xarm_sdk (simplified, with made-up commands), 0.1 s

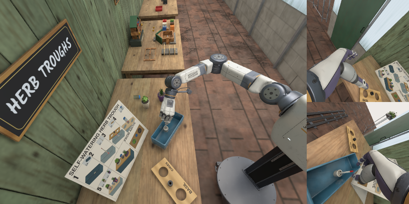R 519 -441 139, 31 -5 -95, 42 90 10, 19, tips 15 24 125, 15 71 126, 7 44 72, -10 41 65, -22 40 59. L 558 158 314, 51 -77 -39, -80 -59 11, 96, tips 15 12 123, 21 -106 124, 4 -106 125, -13 -107 122, -28 -104 102. Camera 724 -16 859, -20 -62 -76, -91 40 -8
right.set_servo_cartesian([519.2, -440.7, 138.6, 174.2, 17.6, 153.3])
right.set_gripper_position(167)
right.move_thumb(14.7, 23.7, 124.6)
right.move_index(15.0, 70.7, 125.6)
right.move_middle(6.6, 44.5, 72.5)
right.move_ring(-10.1, 40.9, 65.0)
right.move_little(-21.6, 39.5, 59.0)
left.set_servo_cartesian([558.4, 158.0, 314.1, 164.1, -66.3, -39.2])
left.set_gripper_position(850)
left.move_thumb(15.0, 12.0, 123.1)
left.move_index(21.1, -105.6, 124.2)
left.move_middle(4.0, -106.2, 125.3)
left.move_ring(-12.6, -106.9, 121.5)
left.move_little(-28.2, -104.4, 102.2)

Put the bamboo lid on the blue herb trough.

right.set_servo_cartesian([531.4, -410.8, 161.7, 174.6, 16.4, 157.7])
right.set_gripper_position(366)
right.move_thumb(14.7, 8.1, 124.5)
right.move_index(14.9, 85.2, 125.4)
right.move_middle(6.6, 43.5, 74.0)
right.move_ring(-10.1, 39.9, 65.9)
right.move_little(-21.3, 39.7, 58.9)
left.set_servo_cartesian([558.6, 158.1, 313.9, 164.1, -66.3, -39.0])
